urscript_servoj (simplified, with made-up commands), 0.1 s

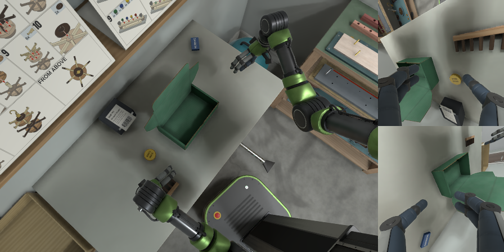R joints 21 26 81 5 -108 -101, 600 -304 184, 10 70 -71, 10 70 71, 52, tips 0 -35 145, 12 34 147, -12 34 147. L joints 12 -3 117 -5 -98 -105, 471 232 152, 17 -53 -83, 17 85 -50, 84, tips 0 51 145, 12 -50 146, -12 -50 147. Torso joints 769. Base. Camera 328 210 1159, 22 -18 -96, -66 -75 -1
right: servoj([0.3630, 0.4525, 1.4134, 0.0919, -1.8822, -1.7637])
right: rq_move(150)
right: set_thumb([0.000, -0.035, 0.145])
right: set_index([0.012, 0.034, 0.147])
right: set_middle([-0.012, 0.034, 0.147])
left: servoj([0.2032, -0.0608, 2.0368, -0.0886, -1.7053, -1.8308])
left: rq_move(84)
left: set_thumb([0.000, 0.051, 0.145])
left: set_index([0.012, -0.050, 0.146])
left: set_middle([-0.012, -0.050, 0.147])
set_torso([0.769])
set_base([0.000, 0.000, 0.0000])

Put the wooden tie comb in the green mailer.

right: set_index([0.012, 0.034, 0.146])
left: servoj([0.1606, -0.0896, 2.0351, -0.1723, -1.5578, -2.1623])
left: rq_move(83)
left: set_thumb([0.000, 0.052, 0.145])
left: set_middle([-0.012, -0.051, 0.147])
set_base([0.000, 0.000, -0.0001])
